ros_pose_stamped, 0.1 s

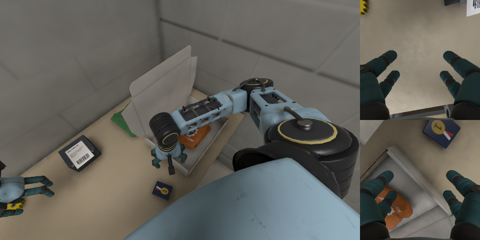R 297 -118 134, 0 0 -100, 38 92 0, 79, tips 19 -47 131, 19 48 131, -19 48 131, -19 -48 131. L 426 311 161, 0 0 -100, 0 -100 0, 69, tips 18 43 131, 19 -42 131, -19 -43 131, -19 42 131. Base. Head -34 54. Camera 113 -40 670, 48 -33 -81, -56 -83 0
right_pose: {position: {x: 0.2973, y: -0.1176, z: 0.1336}, orientation: {x: -0.194, y: -0.981, z: -0.001, w: 0.002}}
right_gripper: {position: 0.0789}
right_thumb: {thumb_x: 0.0188, thumb_y: -0.0475, thumb_z: 0.1310}
right_index: {index_x: 0.0186, index_y: 0.0476, index_z: 0.1312}
right_middle: {middle_x: -0.0186, middle_y: 0.0476, middle_z: 0.1312}
right_ring: {ring_x: -0.0186, ring_y: -0.0476, ring_z: 0.1312}
left_pose: {position: {x: 0.4255, y: 0.3114, z: 0.1610}, orientation: {x: 1.000, y: 0.000, z: 0.002, w: 0.001}}
left_gripper: {position: 0.0691}
left_thumb: {thumb_x: 0.0184, thumb_y: 0.0428, thumb_z: 0.1312}
left_index: {index_x: 0.0186, index_y: -0.0425, index_z: 0.1310}
left_middle: {middle_x: -0.0186, middle_y: -0.0426, middle_z: 0.1310}
left_ring: {ring_x: -0.0186, ring_y: 0.0425, ring_z: 0.1309}
base: {forward: 0.0000, left: 0.0000, turn_left: 0.000}
head: {pan: -0.599, tilt: 0.949}

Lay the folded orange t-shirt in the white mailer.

right_pose: {position: {x: 0.3009, y: -0.1218, z: 0.1340}, orientation: {x: -0.179, y: -0.984, z: 0.000, w: 0.000}}
right_gripper: {position: 0.0791}
right_thumb: {thumb_x: 0.0188, thumb_y: -0.0477, thumb_z: 0.1310}
right_index: {index_x: 0.0186, index_y: 0.0479, index_z: 0.1312}
right_middle: {middle_x: -0.0186, middle_y: 0.0481, middle_z: 0.1311}
right_ring: {ring_x: -0.0186, ring_y: -0.0480, ring_z: 0.1312}
left_pose: {position: {x: 0.4255, y: 0.3113, z: 0.1610}, orientation: {x: 1.000, y: -0.001, z: 0.002, w: 0.002}}
left_gripper: {position: 0.0696}
left_thumb: {thumb_x: 0.0184, thumb_y: 0.0426, thumb_z: 0.1312}
left_index: {index_x: 0.0186, index_y: -0.0427, index_z: 0.1310}
left_ring: {ring_x: -0.0186, ring_y: 0.0427, ring_z: 0.1309}
base: {forward: -0.0001, left: 0.0001, turn_left: 0.000}
